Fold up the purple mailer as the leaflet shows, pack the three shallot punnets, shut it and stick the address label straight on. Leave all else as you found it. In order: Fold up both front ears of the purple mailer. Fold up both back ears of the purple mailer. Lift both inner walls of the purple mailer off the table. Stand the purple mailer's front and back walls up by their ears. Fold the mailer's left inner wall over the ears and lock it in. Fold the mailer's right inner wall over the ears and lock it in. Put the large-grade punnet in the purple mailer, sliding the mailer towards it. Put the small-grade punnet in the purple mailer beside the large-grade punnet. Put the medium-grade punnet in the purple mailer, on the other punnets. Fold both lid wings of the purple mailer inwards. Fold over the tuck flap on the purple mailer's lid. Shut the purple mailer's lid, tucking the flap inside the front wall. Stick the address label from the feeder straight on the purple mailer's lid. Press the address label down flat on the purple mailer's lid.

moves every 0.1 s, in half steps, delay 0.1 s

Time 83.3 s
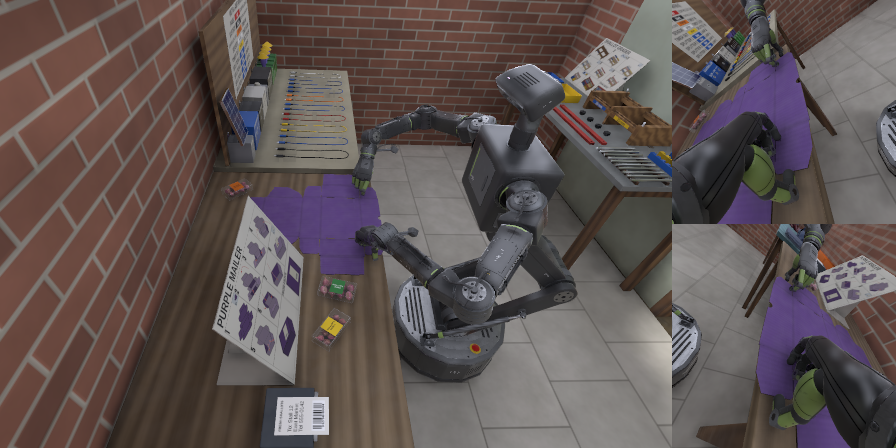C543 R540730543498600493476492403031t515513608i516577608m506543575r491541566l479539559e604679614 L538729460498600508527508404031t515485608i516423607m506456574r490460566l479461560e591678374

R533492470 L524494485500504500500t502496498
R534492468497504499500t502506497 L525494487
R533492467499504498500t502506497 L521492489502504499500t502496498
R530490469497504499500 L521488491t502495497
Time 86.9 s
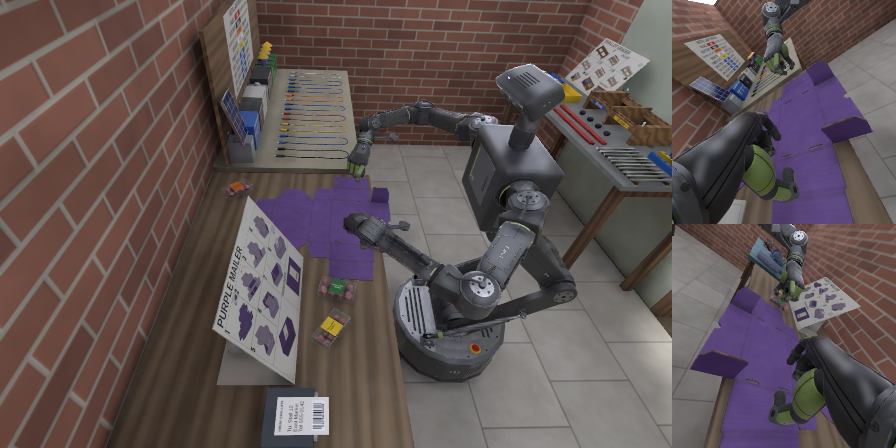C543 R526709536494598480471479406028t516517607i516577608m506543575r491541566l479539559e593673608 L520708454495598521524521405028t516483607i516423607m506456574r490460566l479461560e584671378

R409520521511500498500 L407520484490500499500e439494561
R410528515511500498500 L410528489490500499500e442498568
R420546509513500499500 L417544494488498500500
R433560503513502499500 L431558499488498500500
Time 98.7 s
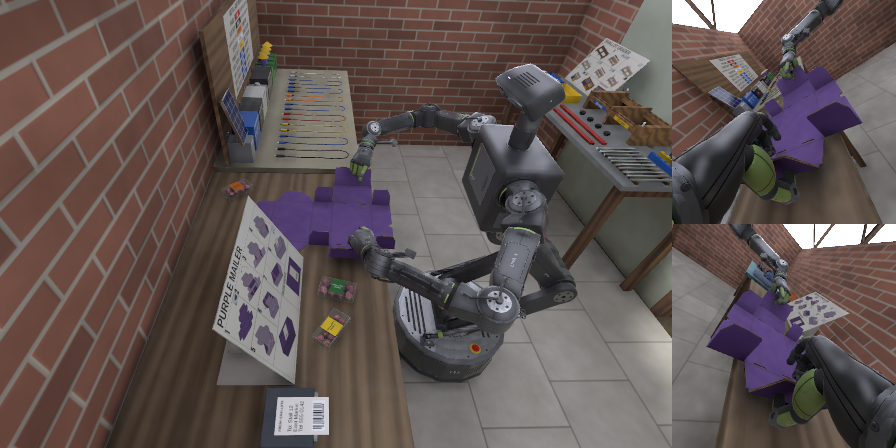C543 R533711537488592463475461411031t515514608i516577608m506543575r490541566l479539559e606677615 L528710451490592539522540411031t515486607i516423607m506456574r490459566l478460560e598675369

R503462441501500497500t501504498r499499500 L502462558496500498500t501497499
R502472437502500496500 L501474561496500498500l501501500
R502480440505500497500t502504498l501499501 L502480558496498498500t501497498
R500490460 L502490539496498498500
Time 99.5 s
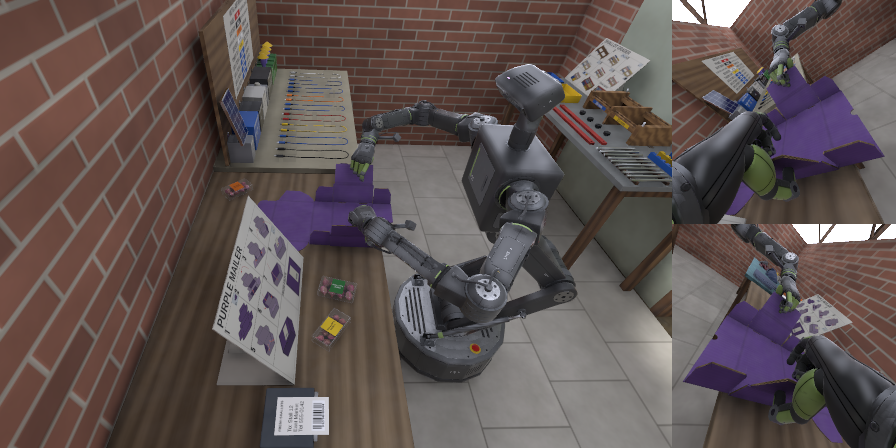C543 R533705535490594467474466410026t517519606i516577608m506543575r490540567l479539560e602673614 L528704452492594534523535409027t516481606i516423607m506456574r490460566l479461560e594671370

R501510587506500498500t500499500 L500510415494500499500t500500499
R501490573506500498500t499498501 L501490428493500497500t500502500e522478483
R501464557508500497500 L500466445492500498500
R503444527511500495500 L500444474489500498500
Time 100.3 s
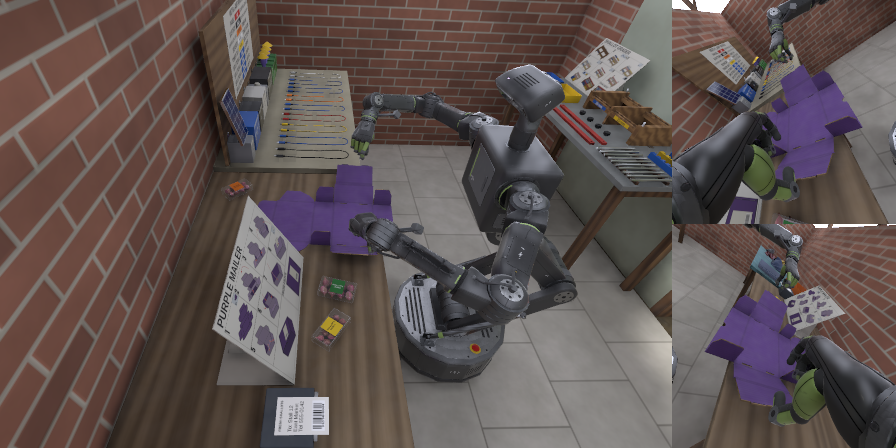C543 R533693549493597477473476407028t516517607i516577608m506543575r490540567l479539560e605668617 L529692438494597524523525406028t516483606i516423607m506456574r490460566l479461560e598664367

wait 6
Lt500501501i500499502
Lt501505508i500493510m499499511r500501505l500500501
Lt503514515i501483516m498488532r499499524l501502514
Lt499523515i503478514m498459547r496472550l499491538
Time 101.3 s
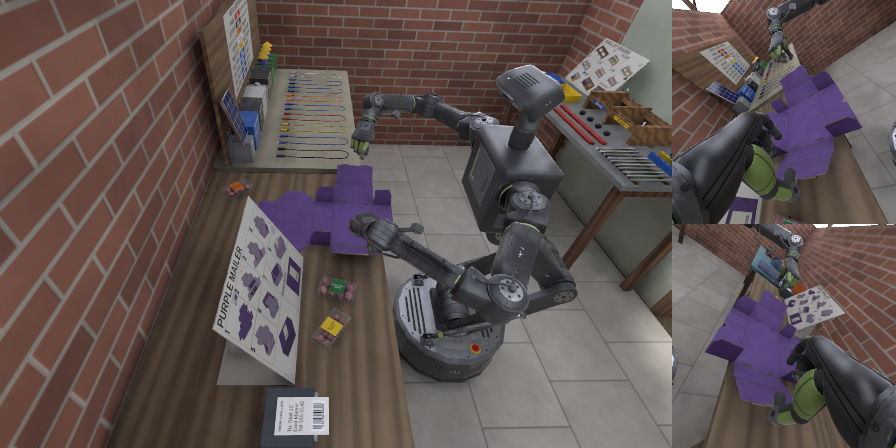C543 R533694549493597477473476407028t516517607i516577608m506543575r490540567l479539560e605668617 L528692438494597524523525406047t518492619i516409622m505451598r490462583l480464569e598664367

Lt498522509i504484507m499446538r496439548l494459546
Lt498514502i504493501m500456516r498440528l491438528
Lt499505499i502496499m500477501r501466505l494449505
Lt499503499m500488499r501486498l499476494
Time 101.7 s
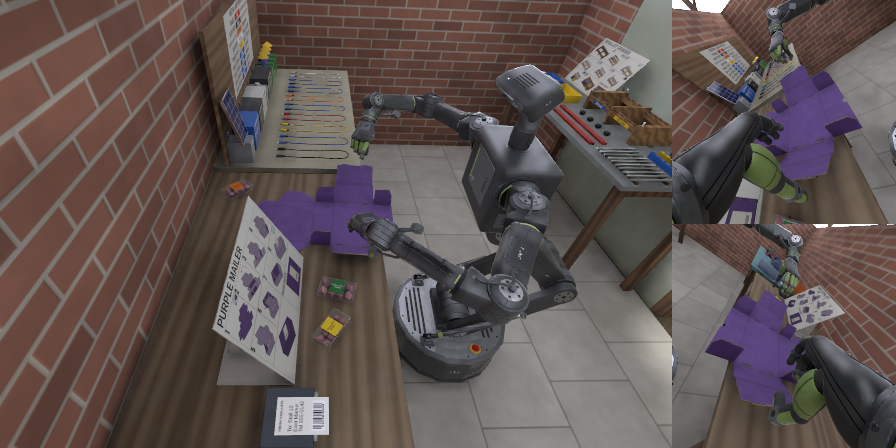C543 R533694549493597477473476407028t516517607i516577608m506543575r490540567l479539560e605668617 L528692438494597524523525406096t516510624i520399626m504401625r487401623l472406607e598664367

Lr500492498l500490495
Rt500500501i500501501 Lr500494499
Rt501497506i500505508m500500507r500499502 Ll499494497
Rt502489514i501516516m499506527r500498517l501498510
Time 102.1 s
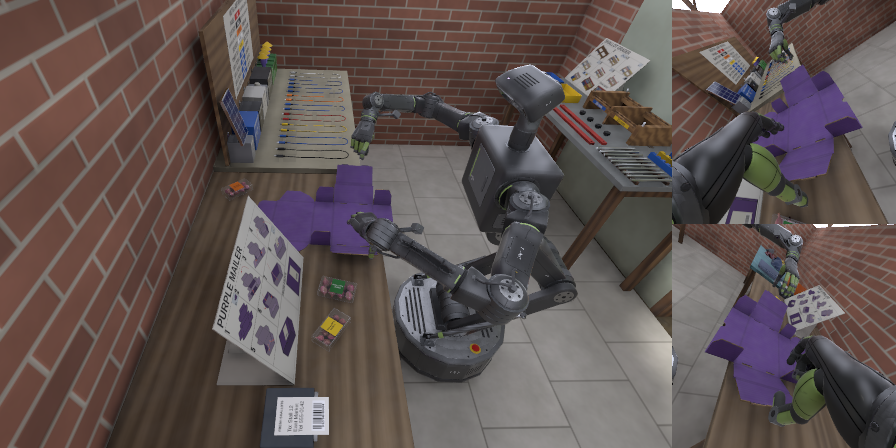C543 R533694549493597477473476407030t516516609i516579610m506543576r490540567l479539560e605668617 L528692438494597524523525406096t515512623i521397625m504394625r487393621l472397603e598664367

Rt500479515i504523514m498532545r498519546l499505533
Rt497477510i504518508m498554540r496551552l495534546
Rt499484503i504508502m499548521r498566533l491563531
Rt500493500i502503500m500528504l494554510
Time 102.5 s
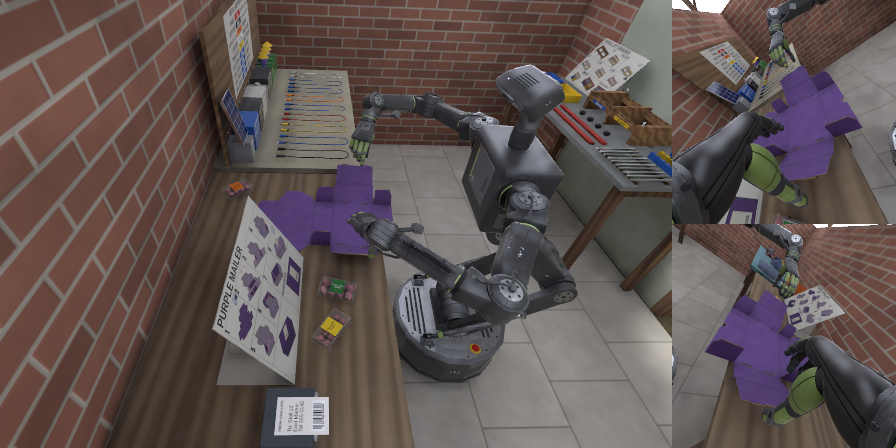C543 R533694549493597477473476407090t515491624i520603625m504591625r486584624l473571609e605668617 L528692438494597524523525406096t515512623i521397625m504394625r487393621l472396602e598664367

Rt500496499i501503499m500515500
Rm500509500r500507499l500512494
R495500496501498502500t499509501i500494501m500492500r500495499l501496502 L504502507498500501500t500489502i500504501m500506500r500506500l500504502
R464490471510492505500t500511501i500484501r500489500l501493503e449488473 L521494536491504508500t500483502i500511501m500512500r500512500l501509505
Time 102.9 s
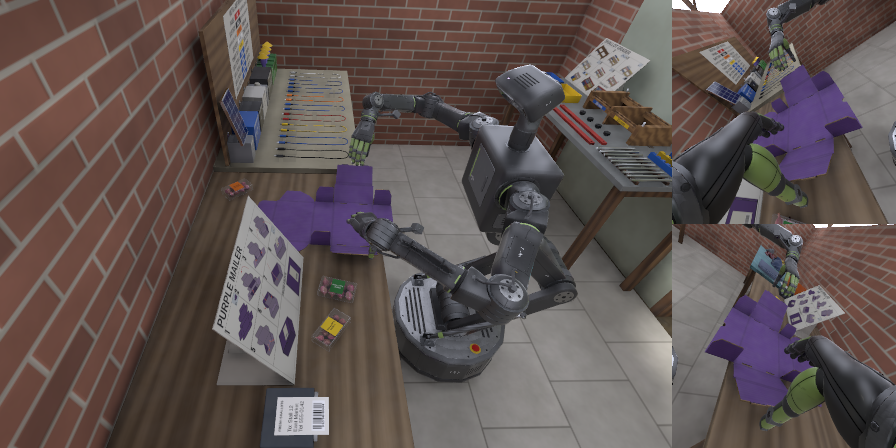C543 R533693549493597477474476406096t515490624i521604625m504603625r487604622l472601604e604668616 L529692439494597523523524406096t515510623i521398626m504395625r488395622l472397603e598664367

R433482443518486510500t500514501m500488500r500489500l501493503 L537486569483510514500t500484501m500512500r500512500
R418478431521482510500t500512500i500489500m500488500r500488500l500492503 L544482583480512517500t500489500i501506499m500512500r500512500l500506503
R416480433521482510500t499512500i500488500m500488500r500489500l500485502 L543482586480512517500t500490500i501506499m500512500r500512500l500508503
R424482437519484511500t500512500i500488500m500488500r500489500l500484501 L543484586483510518500t500487500i500508499m500512500r500512500l500509502
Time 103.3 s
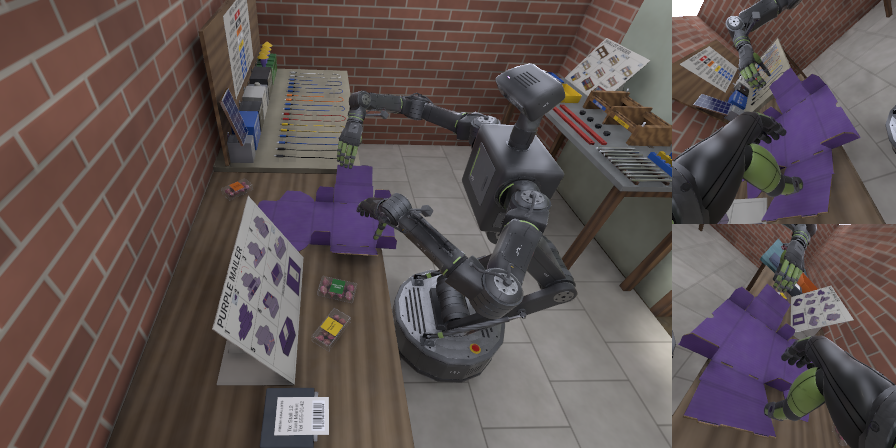C543 R516689536489599490487489401063t515507625i521585626m504585625r487588622l472587609e583664601 L537688455484598510513512402066t515492625i521410626m504412625r488411622l472407608e592660371

R433488443518486510500t500511500i500489500m500490500r500488500 L543490589485508517500t500489500i500510500m500512500r500512500l500511501
R448498455515488509500t500508500i500495500m500495500r500494500 L539500591488508515500t500497500i500511500m500505500r500506500l500512500
R463508469510490508500t500502500i500497500m500496500r500495500 L534510594490506514500t500498500i500505500m500505500r500505500l500505500e440482555
R479520485t500502500r500497500e486496478 L529520598496504512500t500498500i500505500m500504500r500504500l500504500e439486565
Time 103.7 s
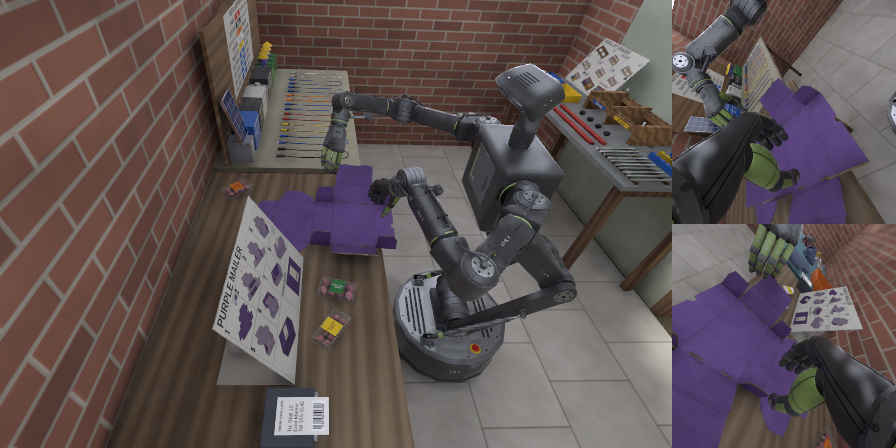C543 R503689526483599500498500400042t515517625i521575626m504575625r487577622l473576609e571660586 L545688478472596501507503400045t515483625i521422626m504423625r488423622l472421609e580657381

R491528494502498503500t500504499i500496499 L526528600499502510500t500497499m500502499l500502500e441496571
R499532498501500502500t500500499i500499500 L524532601502500511500t501487498i500508499m500504499
R502536499t500501500i500501500 L524534601502500511500t500496499i500503499m500502499
R501534502 L524536601502500511500t500503501i500499500m500500501
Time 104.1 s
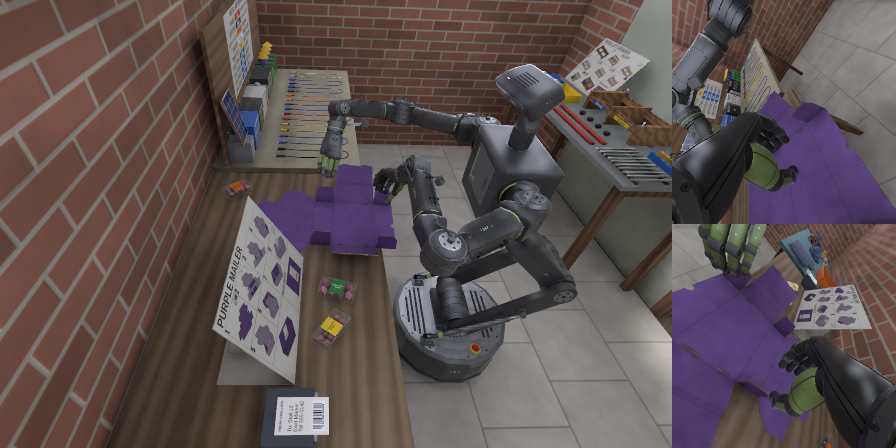C543 R502695526483598501498500400040t515519624i521573625m504574625r487575622l473576609e571662585 L549694498465594501506503400032t516474623i521428625m504427624r488425622l472423609e567657399

R503532501 L523536602502500511500i500497501m500499501
R502532499 L523536602501500509500
R502532499 L522532593501500509500t500501500
R502520499 L512520556e487506558
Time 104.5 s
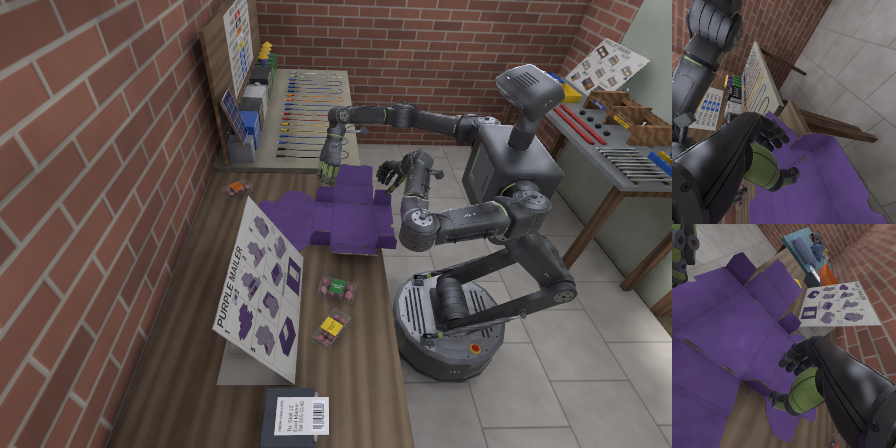C543 R502703526483599501498500400040t515520624i521575625m504574625r487575622l473576609e571666585 L554702522459591501506504400040t515481625i521425626m504426625r488425622l472423609e559662422

L504508517
L502502499501500502500
hold
hold
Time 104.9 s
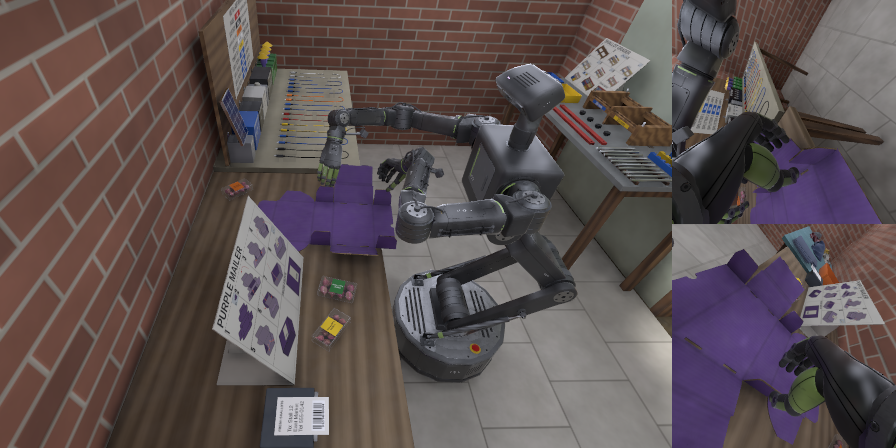C543 R502703526483598501498500400040t515520624i521575625m504574625r487575622l473576609e571666585 L554703523458591501506504400040t515480625i521425626m504426625r488425622l472423609e558662424

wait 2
L501500497
hold
L501500497
hold
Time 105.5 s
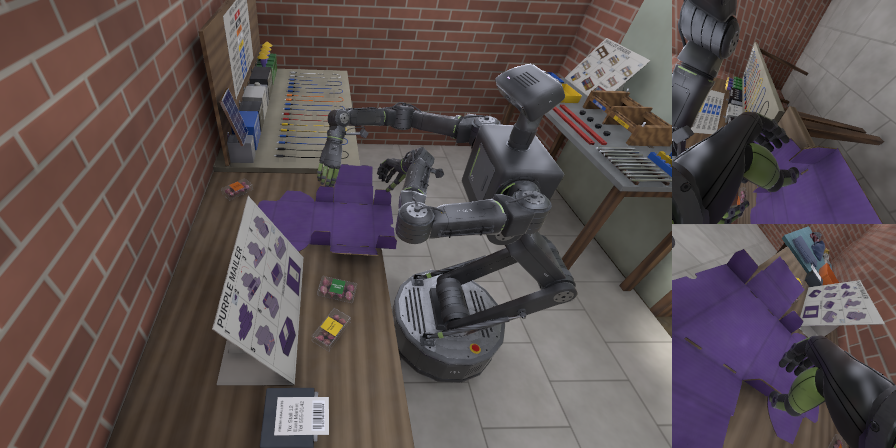C543 R502703526483598501498500400040t515520624i521575625m504574625r487575622l473576609e571666585 L554703523458591501506504400040t515480625i521425626m504426625r488425622l472423609e558662424

hold
hold
R501518502t500505500i500490500m500495500r500494500l500494500 L503520501t500494500i500507500m500505500r500505500l500505500
R502534503 L503536501
R502540506t500505500i500495500m500495500r500494500l500495500 L504542502i500507500m500505500r500505500l500505500
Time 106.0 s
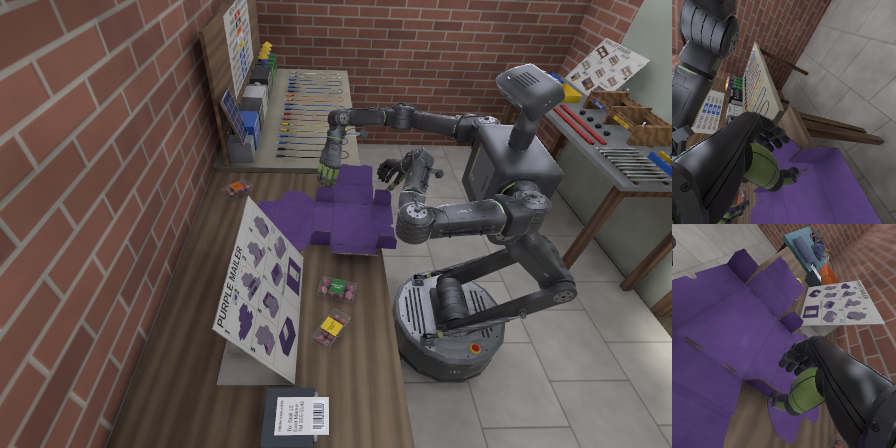C543 R502706526483598501498500400030t515523624i521567625m504571625r487571622l472572609e572668585 L554706523458591501506504400031t515476625i521430626m504429625r488429622l472427609e558664424

R502538503t500504500i500497500m500495500r500494500l500495500 L502542503500502500500t500495500i500505500m500505500r500505500l500505500
R502538503500502500500t500504500m500495500 L503544501t500499500i500502500m500501500r500505500l500505500
R502536503t499500500i500499500m500499500 L503538501t500491498i500506498m500503499
R503522501t500507498i500496499m500498499 L503524501t500499500i500502500m500501500
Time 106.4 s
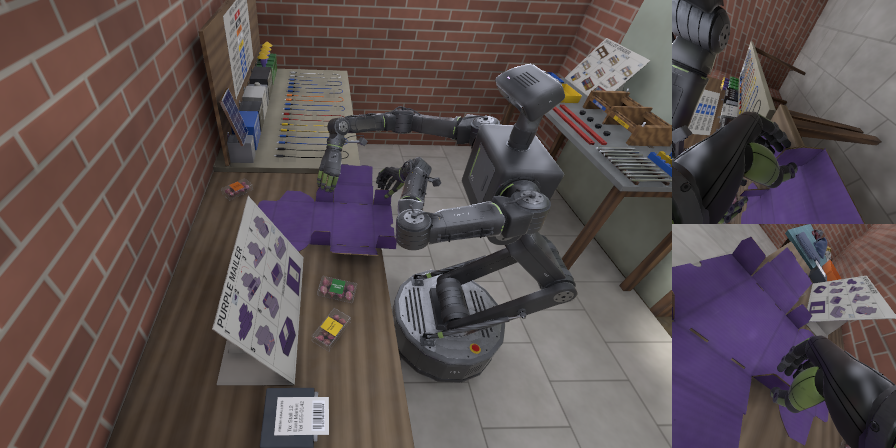C543 R502714527483599501497500400023t515527624i521565625m504565625r487565622l472567609e573672586 L554715523458591501505504400022t515472624i521436625m504433625r488435622l472432609e559670424

Rt500501500i500499500m500499500 Lt500493498i500504499m500503499
R502500499t501506499i500497500m500498500 Lt501489497i500506498m500503499
Rt501510498i500495499m500497500 Lt500501500i500498500m500501500
Rt500499501i500501500m499500500
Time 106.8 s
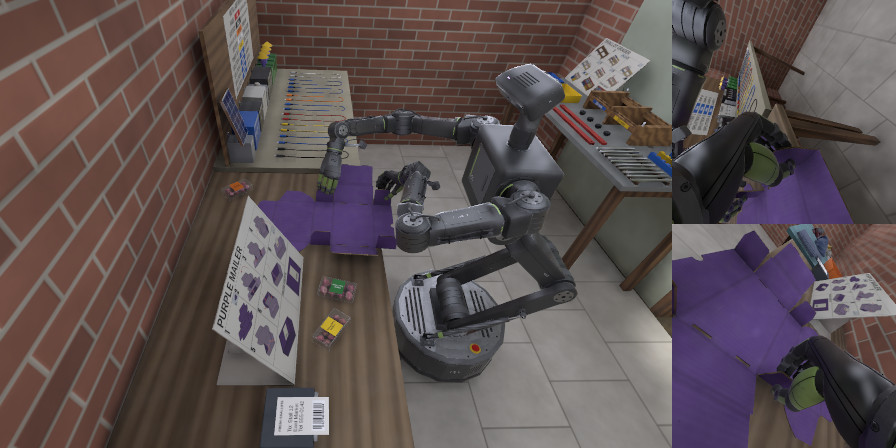C543 R502715527483598501497500400016t515531624i521562625m504564625r488565622l472567609e573673586 L554716523458591501505504400009t516463622i521441624m504436624r488435622l472433609e559671425

Rm500501500 Lt499508502
Rt499499502i500497501m500496501r500494500l500495500 Lt499499501i500503500m500504500r500505500l500505500
Rt500504500i500496500m500495500 Li500504500
Rt500506500i500494500m500495500r500494500l500495500 Lt500496500i500504500m500504500r500505500l501505500
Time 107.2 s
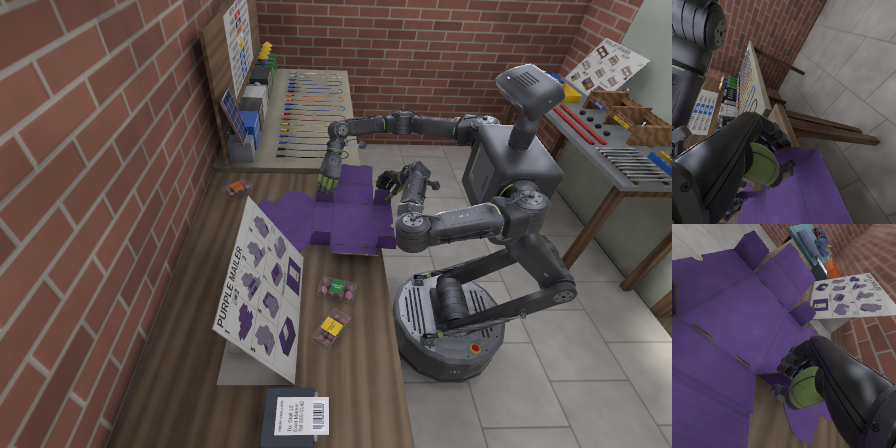C543 R502715527483598501497500400014t515532625i521561626m504562626r487562622l472564609e573673586 L554716524458591501505504400016t515469624i521438625m504437625r488438622l472435609e559671425

Rt500506500i500494500m500494500r500494500l500495500 Lt500496500i500504500m500504500r500505500l501505500
Rt500505500m500495500r500494500l500496500 Lt500496500i500504500m500504500r500505500l500505500
Rt500505500i500494500m500494500r500494499l500495500 Lt500496500i500505500m500504500r500505500l500505500
Rt500502499i500498499m500499499r500494499l500492500 Lt500496500i500505500m500504500r500505500l500505500
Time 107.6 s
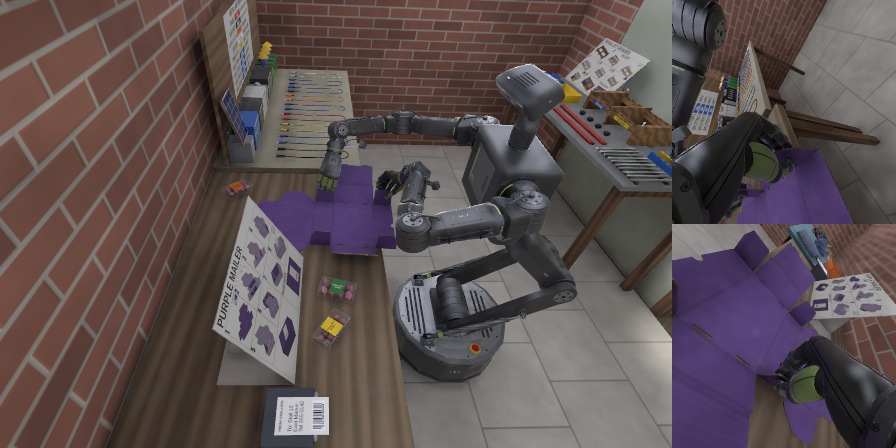C543 R502715527483598501497500400001t515538625i521554626m504554626r487553622l472558609e573673586 L554716523458591501505504400005t515463624i521444625m504443625r488444622l472442609e559671425

Rt501514494i500492496m500497498 Lt500498500i500505500m500504500r500501500l500505500
Rt503527487i499486493m501494496r501496499 Lt500501500i500505500m500505500
Rt505535482i498482492m501492496r501495498 Lt501493498i500503499m500501500r500502499l500503500
Rt504533483i498482492 Lt502480493i499508496m500503498r500503499
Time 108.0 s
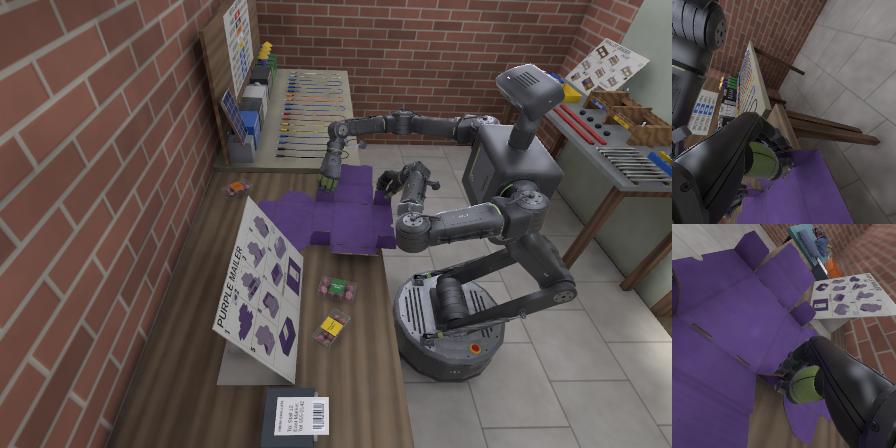C543 R502715527483598501497500400000t516540624i523553625m505553624r487552622l472551609e573673586 L554716523458591501505504400001t515464625i521449626m504447625r487445622l472447609e559671425

Lt504468485i499513493m500505496r501504498
Lt504466482i498516491m500508495r501505498
Rr501494497 Lt504467483i498517491m501509495r501506498l501502500
Li496517492
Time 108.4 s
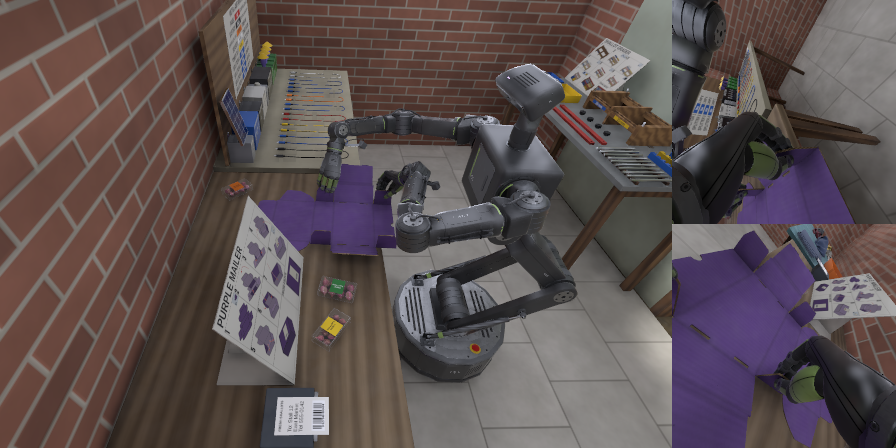C543 R502715527483598501498500400000t516540624i522552625m505553624r487552622l472551609e573673586 L554716523458591501505504400000t515460624i524449625m503447624r488446622l472448609e559671424

hold
hold
R493500507 L491500508
R485498517 L483498518
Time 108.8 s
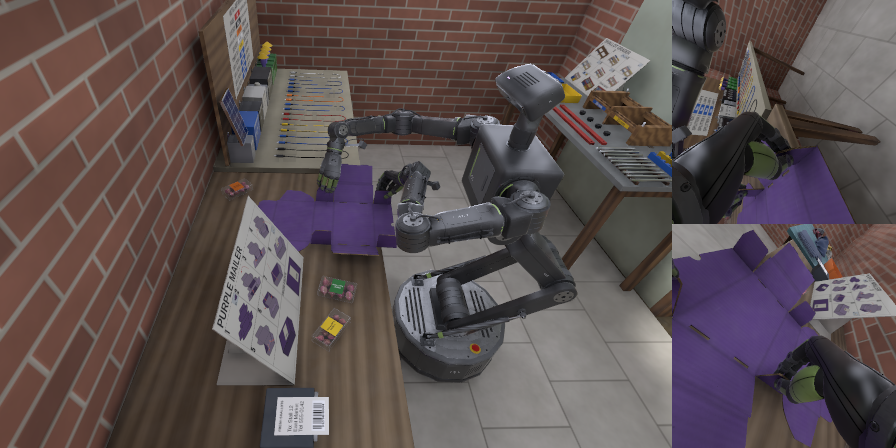C543 R501715528483598501498500400000t515540624i522552625m505553624r487552622l472551609e572673586 L554716524458591501505504400000t515460624i520448625m505447624r488447622l472450609e559671425

R481500522 L481500522
R484502520e493490493 L484504520
R490502511 L490504511
hold
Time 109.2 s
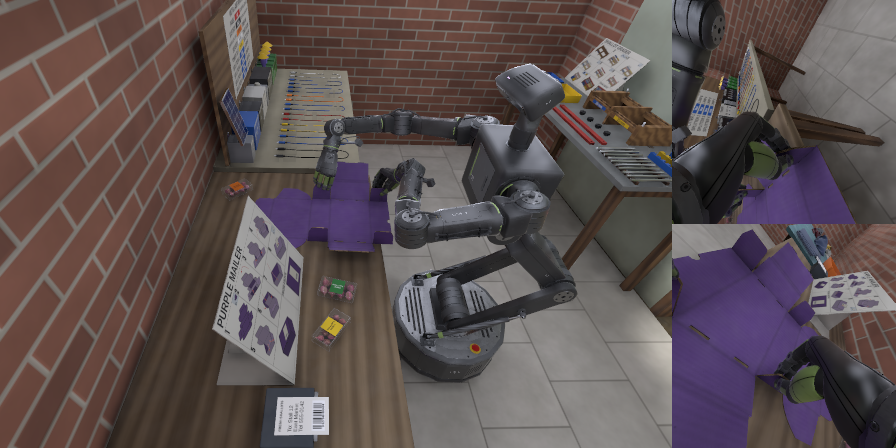C543 R498715532483599500498500400000t515540624i522552625m505553624r487552622l472551609e571671584 L550716528458591501505503400000t515460624i520448625m505447624r488447622l472450609e559670429

hold
hold
hold
R510498501501500502500 L488490500500498504500
R515496502501498502500 L473480503500496507500
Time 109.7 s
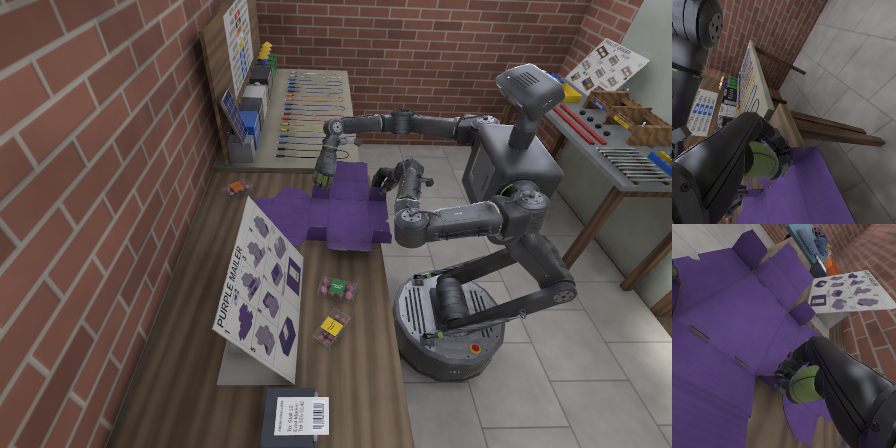C543 R498715532482598501498500400000t515540624i522552625m505553624r487552622l472551609e572671585 L550716528458591501505504400000t515460624i520448625m505447624r488447622l472450609e559670429

R515498502500498500500 L462480503500496507500
R516500499 L455484500501498509500t504469484m500508496r501507497
Rt506533483 L451490498501498509500
R511500498 L450498496501498509500
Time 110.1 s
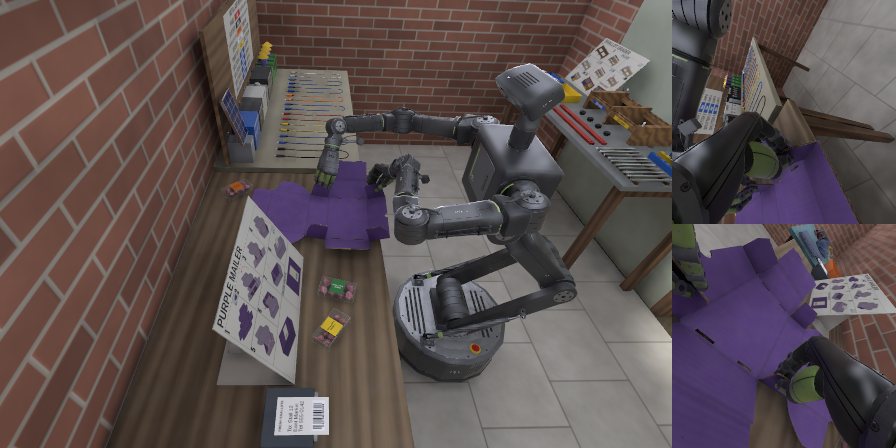C543 R500714533481598501499501400000t514540624i522552625m505552624r487551621l472551609e573671587 L542712529454589501506504400000t517459624i520448625m505447624r488448622l473450609e558668429

Rm500494497l501499500 L450504496501498509500e500494496
L453510497499498510500
R511500498 L456518498499498510500t499470485i500519491m500508496r500503499
R517500496500500500500 L458522498501498509500
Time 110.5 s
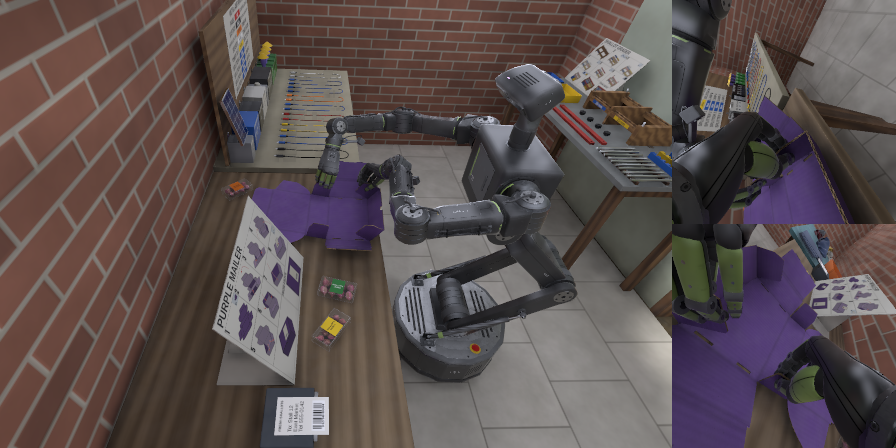C543 R500714533481598501499501400000t515540624i522552625m505552624r487551621l472551609e573671587 L532714529449586501506504400000t518459624i520447625m504447625r488449621l473450609e558668429

R529502498 L465526497501500509500
R541504497500500500500 L472526497t498470485r501505498
R548508498498500501500 L479518497
R547512496 L485510498500498504500i499519491r501507496
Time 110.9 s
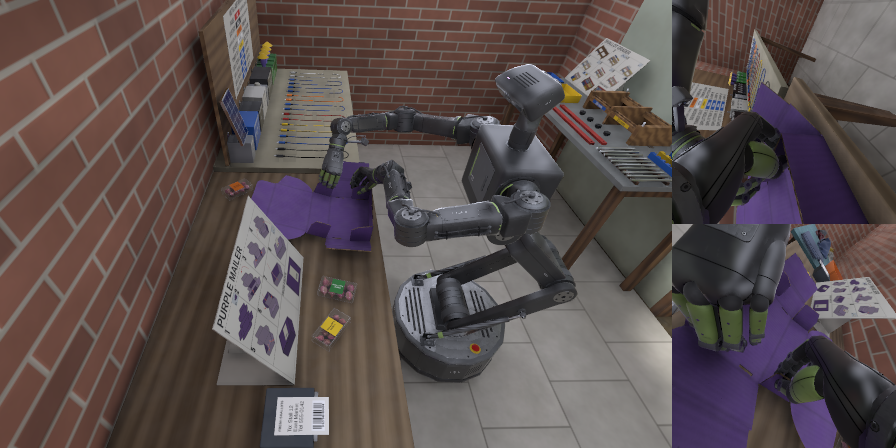C543 R506715533478597501499501400000t513540624i522552625m505552624r487551621l472551609e578673593 L527718529447585501505505400000t518459624i520448625m504447625r487447623l473450609e559670429

R534510497t509533482l501498499 L488506496
Lt497470484i499518491r501508496
hold
R509504496t510533482i497482491m500495498l499499500
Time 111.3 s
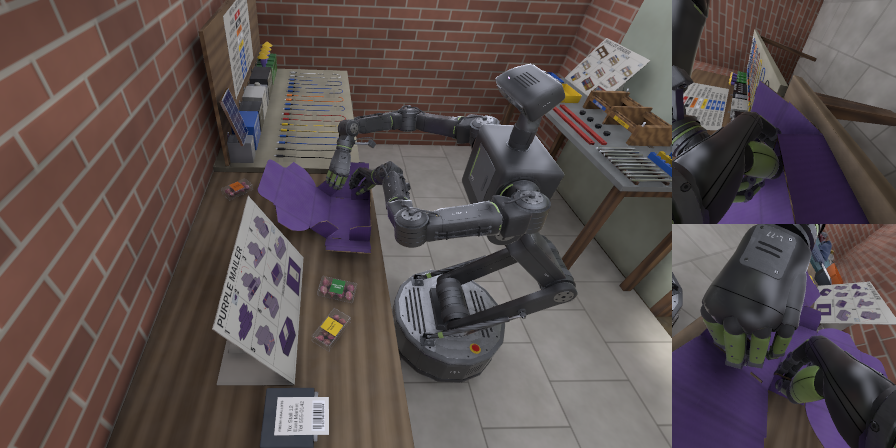C543 R509715533477597501499500400000t513540624i522552625m505552624r487551621l473551609e580673595 L527718529446584502505505400000t518459624i521448625m504447625r487448622l473450609e559671429

R511506498
R520516501 Lt496470484
R528526506 L491502497
R526526507e515502516 L500494500
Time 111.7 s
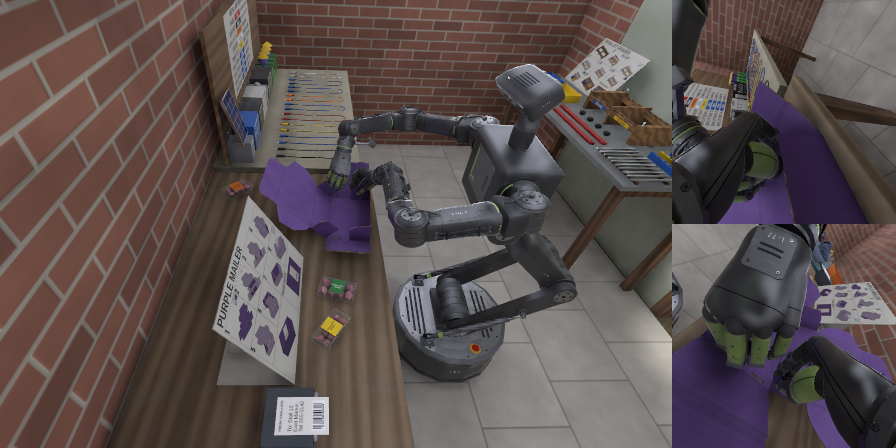C543 R511716533477597500500500400000t513540624i523552625m504552624r487551621l472551609e581674597 L527718529446584502505505400000t517459624i520448625m504447625r486448622l473450609e559671429

R518522505t511533483 L512486504500500500500
L523480507501500497500t495470485
L530476507500500496500
L537478505500500496500i500520490r502505498
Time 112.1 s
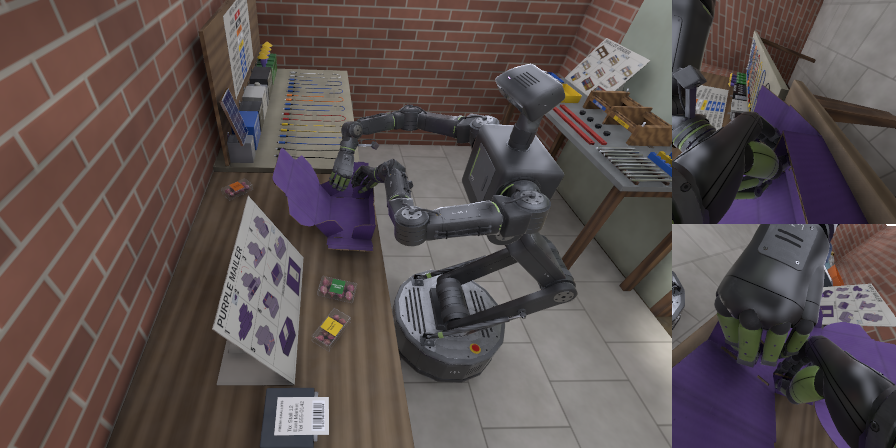C543 R513717533477597500500500400000t514540624i523552625m504552624r487551621l472551609e582674598 L531715530447585501505504400000t516459624i519447625m504448624r487450621l473450609e558669430

L537482502501500494500
L526490500t496470484m501506497r501502499
Rt511533483i496481490l501498499
hold
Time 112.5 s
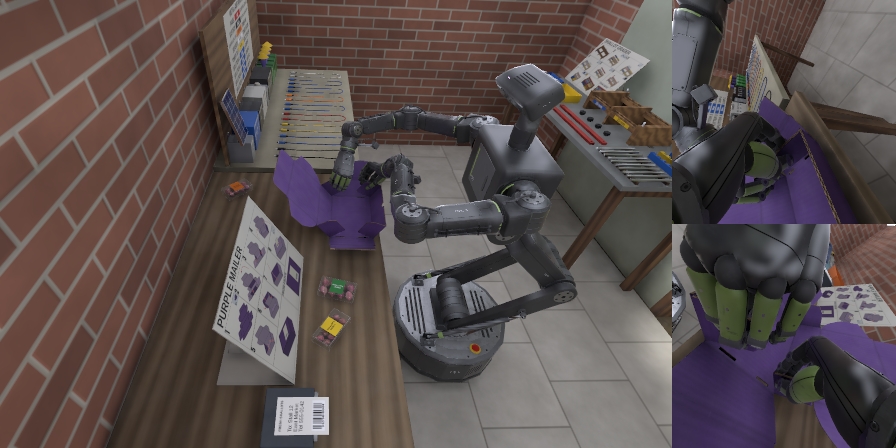C543 R513717533477597500500500400000t514540624i523552625m504552624r487551621l472551609e582674598 L537712530449586501505505400000t515460624i520447625m504449624r488451620l473450609e558668430

hold
R504516502501502497500 Lt497479491i500513494m500504498r500501500
R504514502 Lt499495499i500503499m500501500
R504512502 L503496501t500502500i500498500m500499500r500499500l500498500
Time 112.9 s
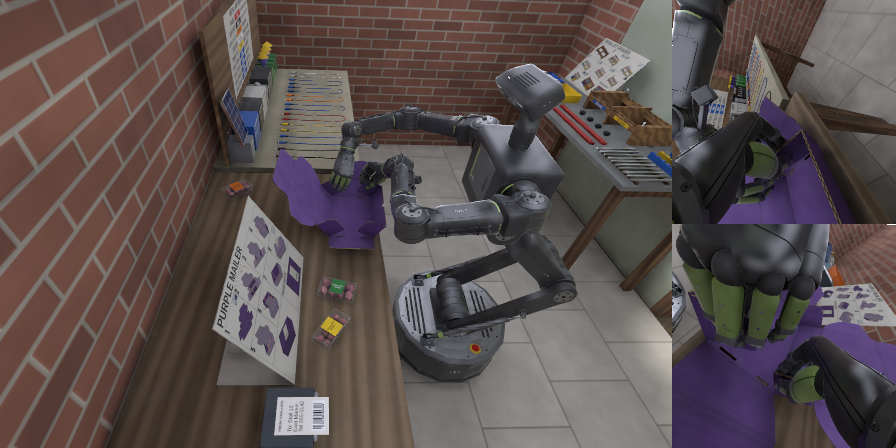C543 R513717533477597500500500400000t515540624i522552625m504552624r487551621l472551609e582674598 L537712530450586502505505400000t514460624i520447625m505448624r488450621l473450609e558668430

R503510501 L502488499t500503500i500496500m500497500r500496500l500496500
L501464497499500498500t500505499i500491500m500493500r500491500l500493500e497468499
R506512501 L503442491t500519499i500485500m500478501r500481501l500479500e497450495
L516442473498500494500i501483500m500481501r500485500l499480500
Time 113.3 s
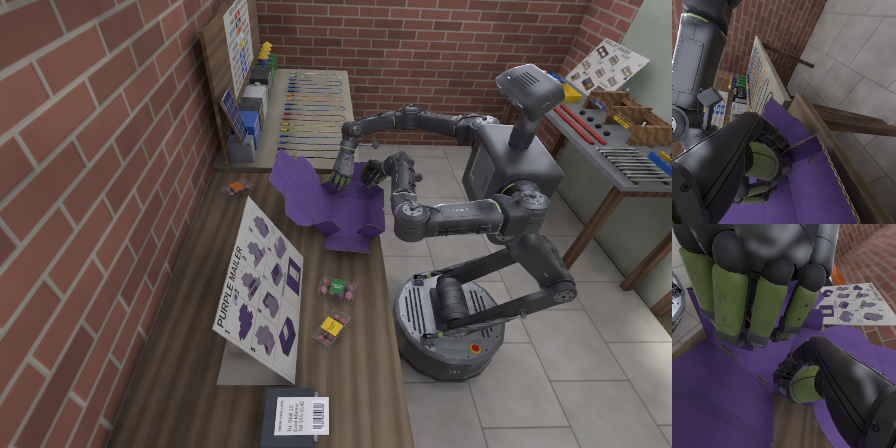C543 R513717533478597500499500400000t515540624i522553625m504552624r487551621l472550609e582674598 L537704530450587502505504400016t515469624i520438625m505438625r488440621l473440610e558662430

R508514502500500500500 L530454450499500487500t500512500r500490500l500484500
R510516501 L536464427497502485500r500492500l500492500
R513520501501500502500 L541478412496502483500
R517524504502502503500 L530488402497502485500
